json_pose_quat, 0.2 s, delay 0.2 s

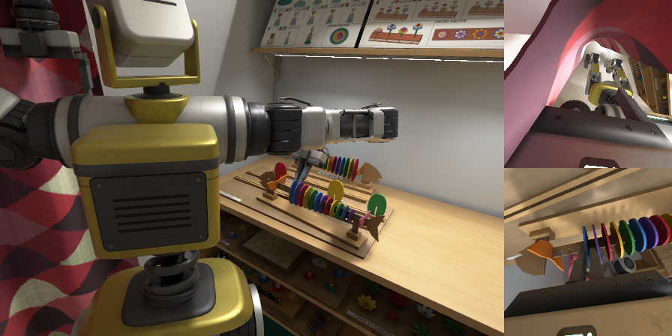R 348 -406 123, -30 45 -84, -83 -55 0, 8. L 186 212 433, 0 0 -100, 0 -100 0, 110. Base. Camera -441 -54 520, 90 -21 -38, -21 -98 3
{"right": {"position": [0.348, -0.406, 0.123], "rotation": [0.134, -0.844, 0.454, 0.251], "gripper": 0.008}, "left": {"position": [0.186, 0.212, 0.433], "rotation": [0.000, -1.000, -0.001, -0.001], "gripper": 0.110}, "base": [0.000, 0.000, 0.000]}

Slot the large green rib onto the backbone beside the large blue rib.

{"right": {"position": [0.347, -0.408, 0.151], "rotation": [0.133, -0.841, 0.463, 0.247], "gripper": 0.009}}
